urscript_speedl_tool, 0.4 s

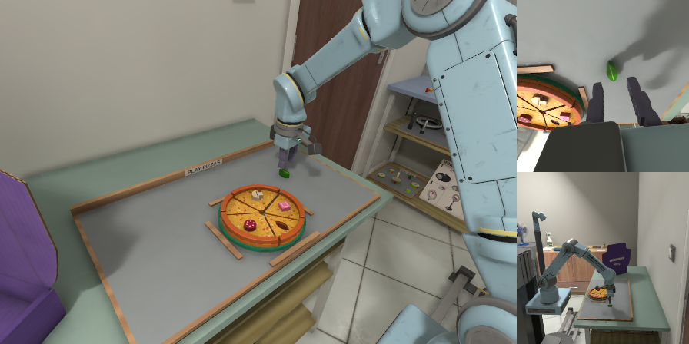R 96 379 624, 0 100 0, 65 0 76, 32. Base. Camera 1240, 4 55 83, 100 -8 0

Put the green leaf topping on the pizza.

speedl(in_tool([0.002, 0.013, 0.025, 0.00, 0.00, -0.04]), a=5)
rq_move(142)
set_base([0.000, 0.000, 0.000])
